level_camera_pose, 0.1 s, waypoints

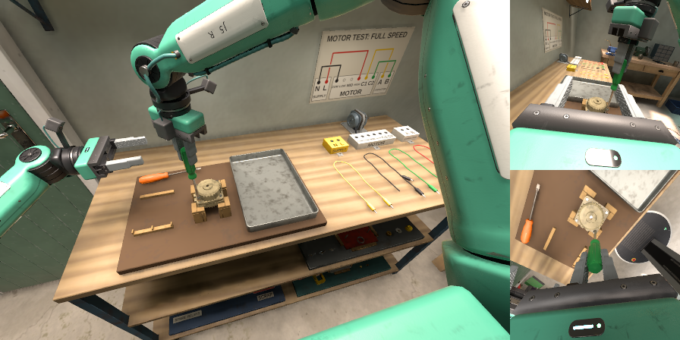R -159 315 386, -1 100 1, 86 1 -52, 21. L -291 323 422, 97 -2 26, 26 0 -97, 75. Base. Camera 582, 0 68 73, 100 0 0
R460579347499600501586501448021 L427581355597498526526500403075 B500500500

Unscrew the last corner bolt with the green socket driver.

R460579347499600500593501538000 L428581356597499526526500403075
